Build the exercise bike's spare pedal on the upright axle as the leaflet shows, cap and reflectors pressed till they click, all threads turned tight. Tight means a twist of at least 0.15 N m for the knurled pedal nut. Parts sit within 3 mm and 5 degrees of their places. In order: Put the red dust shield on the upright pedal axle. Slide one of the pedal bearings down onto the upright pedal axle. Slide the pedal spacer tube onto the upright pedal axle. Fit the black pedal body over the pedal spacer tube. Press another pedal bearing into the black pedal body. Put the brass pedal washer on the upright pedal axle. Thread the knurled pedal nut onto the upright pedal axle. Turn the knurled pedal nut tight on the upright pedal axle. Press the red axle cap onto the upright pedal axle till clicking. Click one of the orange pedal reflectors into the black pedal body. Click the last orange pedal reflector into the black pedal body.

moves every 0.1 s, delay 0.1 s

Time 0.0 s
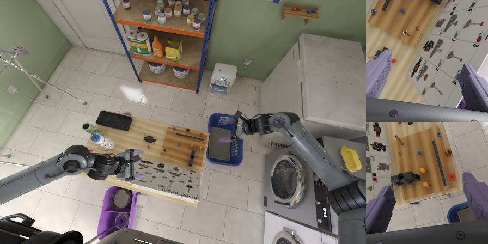C569 R551689312436576512531511594094e613608237 L453681270539591514509511401094e357602232

hold
B502496500
B508487500
B516474500
B522463500
B527455501
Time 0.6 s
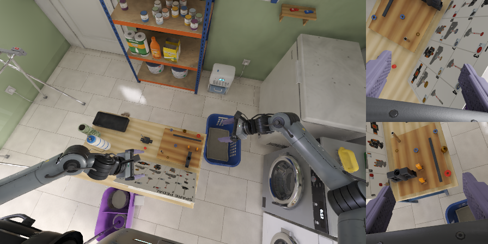C569 R554685313436576512530511595094e616604238 L456677270539591514510511401094e361598230

B529452501
B528452500
B525457500
B521465501
B514476501
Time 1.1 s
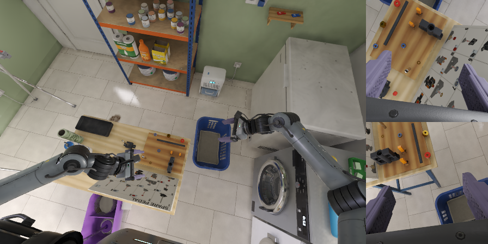C569 R553691312436576512530511595094e616611238 L455684269539591514511511401094e360605229

B507489500
hold
hold
hold
hold
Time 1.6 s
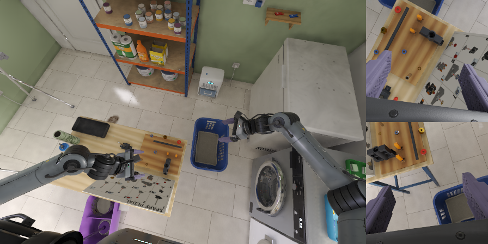C569 R549691308436576512531511594094e611610232 L450683266539591514509511401094e355604227

hold
L507497508500496499496
L515494518500491499488
L523491526499487498500
L527489530499484497481
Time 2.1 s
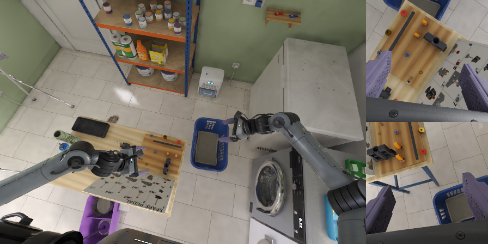C569 R549691308436576513531511594094e611610232 L457680273539591518522510403089e360613231

L528488533499483497500
L528488533499484498492
L529488533499483498500e536524536
L529488533499483497493e531510544
L528488533499483497500e527498550
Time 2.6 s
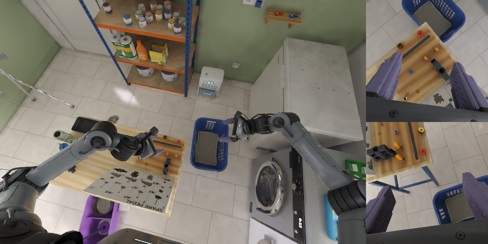C569 R549691308436576513531511594094e611610232 L473674291536589528552506415060e379627249

L527488533499483497492e528492551
L528487533499483497500e530488550
L528488532499483497494e532484547
L525489530500484498500e530482541
L521490526500487498500e527483533
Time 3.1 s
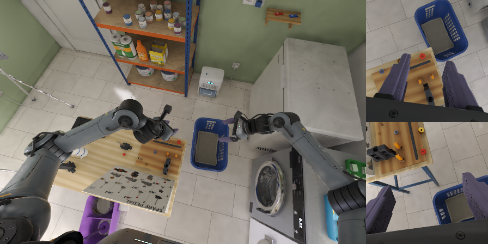C569 R549691308436576513531511594094e611610232 L487668308531588537575502434046e392622271

L515493518499491498500e519487522
L510496511499494499500e513491513
L504498505e507496506
L501499502500499500497e501499502
L499500500500500500497
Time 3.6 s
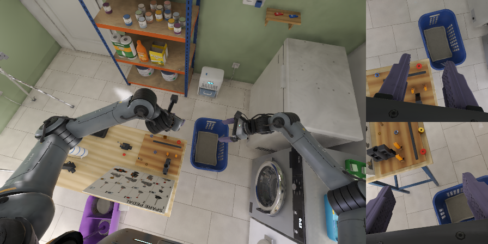C569 R549691308436576512531511594094e611610232 L493665315527588540583500444046e402616282

hold
hold
hold
hold
Le499494504
Le496483511
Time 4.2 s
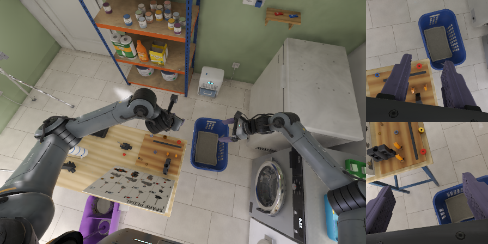C569 R549691308436576512531511594094e611610232 L493665315527588540583500444043e401615283

Le495474515
L501500500e496471515
Le497472514
Le499472514
Le500471514
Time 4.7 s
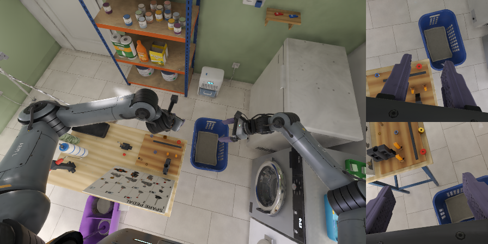C569 R549691308436576512531511594094e611610232 L493666315527588540583500444043e400600291

Le501470513
Le504469512
Le506470511
Le507471510
Le508471509
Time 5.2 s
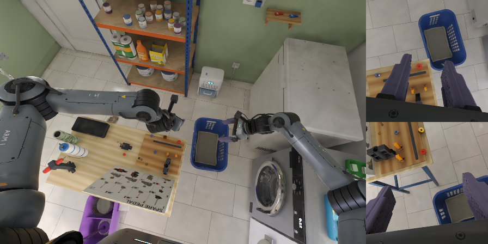C569 R549691308436576512531511594094e611610232 L493665315527587540583500444043e402583297

Le508473508
hold
hold
hold
L500500500
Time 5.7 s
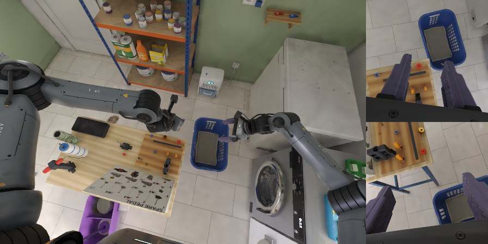C569 R549691308436576512531511594094e611610232 L493665315527588540583500444043e405576299

hold
R500501500
R500504500e500504500 L500504500e500504500
R500509500e500509500 L500509500e500509500
R500514499e500514500 L500514499e500514500
R500518500e500518500 L500517500e500517500
R500522500e500521500 L500522500e500521500
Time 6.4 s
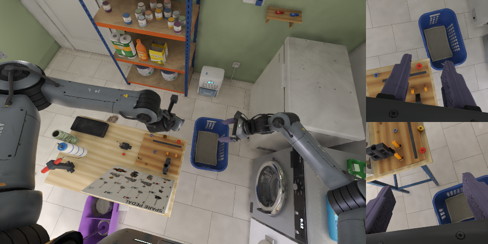C569 R553691310436576513531511594094e614611235 L497665317527588540582500443043e409577302

R499525500e499522501 L500525500e500524500
R500525500e498522501 L500525500e500524500
R500520500e499521500 L500521500e500520500
R500518500e500519499 L500518500e500519500
R500518500e501518500 L500517500e500518500
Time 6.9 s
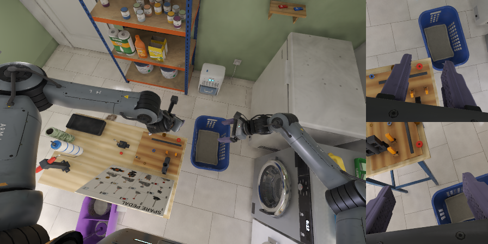C569 R548696312436576512530511595094e610616237 L492671319527588540583500444043e404582302

R500519500e501519500 L500519500e500519500
R500520500e500520500 L500521500e500520500
R500520500e500520500 L500520500e500520500
R500520500e500520500 L500520500e500520500
R500519500e500520500 L500519501e500520500
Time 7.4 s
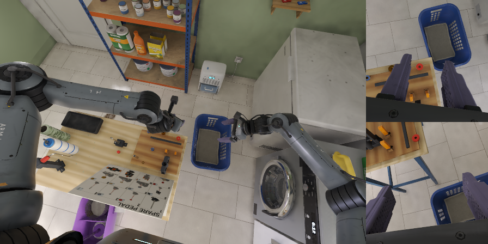C569 R550694311436576512531511595094e611613236 L494668318527588540583500444043e406579302

R500520500e500520500 L500520500e500520500
R500521500e500520500 L500520500e500520500
R500520500e500520500 L500520500e500520500
R500518500e501520500 L500519500e500519500
R500520500e500521500 L500520500e500520500
